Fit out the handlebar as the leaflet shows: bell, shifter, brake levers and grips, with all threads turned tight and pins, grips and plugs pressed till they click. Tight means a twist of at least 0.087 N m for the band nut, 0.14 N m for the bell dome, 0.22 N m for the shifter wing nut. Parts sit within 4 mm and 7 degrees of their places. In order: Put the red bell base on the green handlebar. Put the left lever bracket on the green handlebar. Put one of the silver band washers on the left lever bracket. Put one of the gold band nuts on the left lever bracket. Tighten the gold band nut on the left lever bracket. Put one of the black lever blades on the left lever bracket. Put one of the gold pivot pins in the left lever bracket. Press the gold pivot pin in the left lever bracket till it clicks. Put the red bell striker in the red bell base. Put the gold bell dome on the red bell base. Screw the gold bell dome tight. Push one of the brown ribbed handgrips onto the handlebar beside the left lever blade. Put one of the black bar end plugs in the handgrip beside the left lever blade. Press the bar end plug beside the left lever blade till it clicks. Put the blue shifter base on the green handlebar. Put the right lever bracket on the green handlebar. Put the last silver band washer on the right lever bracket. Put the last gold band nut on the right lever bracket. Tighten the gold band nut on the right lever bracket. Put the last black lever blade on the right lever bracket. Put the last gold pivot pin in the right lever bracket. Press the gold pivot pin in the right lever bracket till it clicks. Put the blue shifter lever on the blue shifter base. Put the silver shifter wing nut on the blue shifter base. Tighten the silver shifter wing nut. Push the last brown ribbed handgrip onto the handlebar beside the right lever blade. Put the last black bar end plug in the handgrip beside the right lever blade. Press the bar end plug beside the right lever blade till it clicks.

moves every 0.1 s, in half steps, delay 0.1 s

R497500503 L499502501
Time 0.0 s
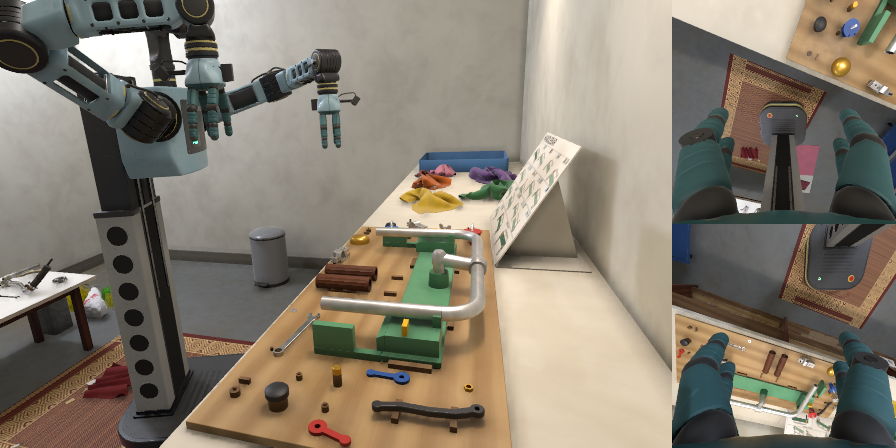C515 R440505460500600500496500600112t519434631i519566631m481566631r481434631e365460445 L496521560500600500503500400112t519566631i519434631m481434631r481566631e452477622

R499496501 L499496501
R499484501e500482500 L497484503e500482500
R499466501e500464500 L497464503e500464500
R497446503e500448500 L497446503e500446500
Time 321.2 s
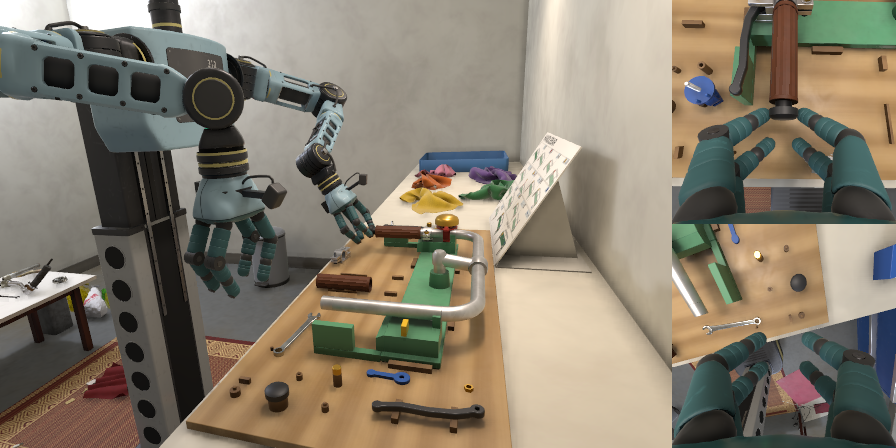C515 R465548377500600500444500417036t519474631i519526631m481526631r481474631e391476368 L514574500552584483469500405026t519521632i519478631m481482630r481517630e496493577

L501502501t500497499i500506499m500501500r500499500
L504502499t500495498i500509498m500504499r500496499
L509502498t500492498i500512497m500508498r500492498e505492493
L510500496e509484492
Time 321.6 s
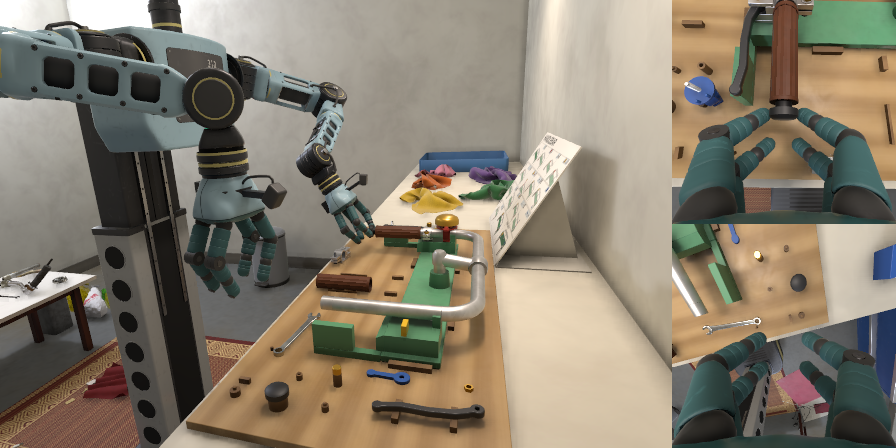C515 R465548377500600500444500417036t519474631i519526631m481526631r481474631e391476368 L514574500552584483469500405026t519520631i519479631m481483630r481516630e496493577

L509500498t500493498i500510497m500503499r500497499e509484489
L507502499t500495499i500508498m500498501r500502501e508486490
L503500500t500497499i500506498m500495501r500505501
Li500505499m500494502r500505502
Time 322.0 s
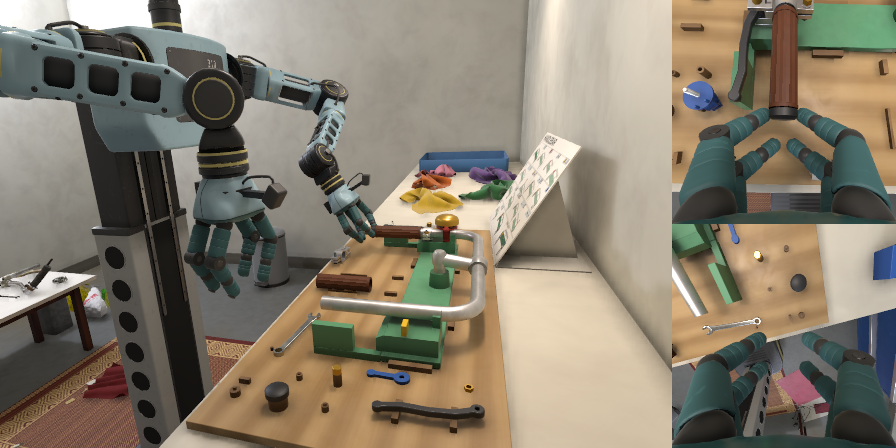C515 R465548377500600500444500417036t519474631i519526631m481526631r481474631e391476368 L516574499552584483468500405025t519520631i519479631m481488629r481511628e497491575

Lt500498499m500495501r500505501
Lt500498500i500504499m500496501r500504501
hold
Lt500495499i500508498m500503499r500497499
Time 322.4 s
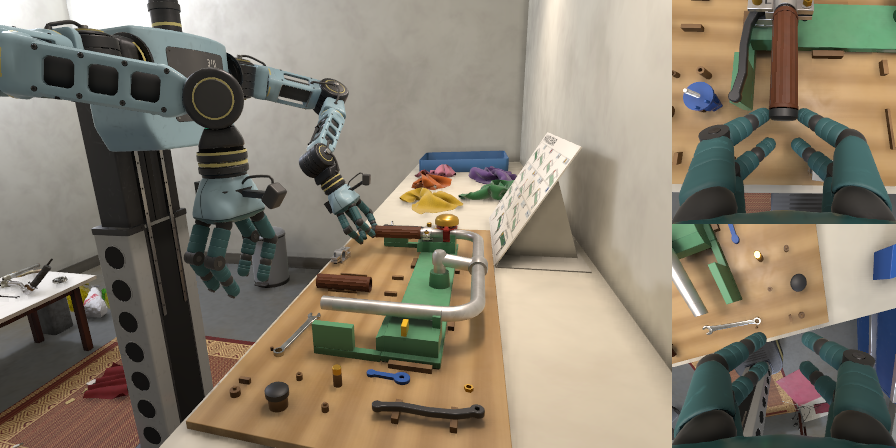C515 R465548377500600500444500417036t519474631i519526631m481526631r481474631e391476368 L516574500552584483468500405026t519521631i519478631m481482630r481517630e497491575

Lt500498499i500504499m500502499r500498499
Lt500500499i500499500m500501500r500499500
Lt500503500i500498500m500497501r500503501
Lt500504500i500496500m500494501r500506501
Lt500504500i500496500
Li500498500m500495500r500506500
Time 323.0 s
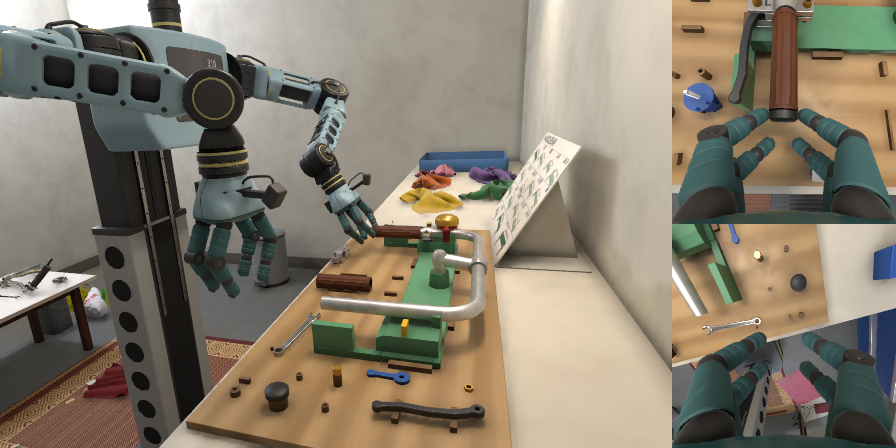C515 R465548377500600500444500417036t519474631i519526631m481526631r481474631e391476368 L516574499552584483469500405031t518523631i519476631m481481630r481518630e497491575

Lm500496500
Lr500504500
Lr500502501
L499502501r500502501
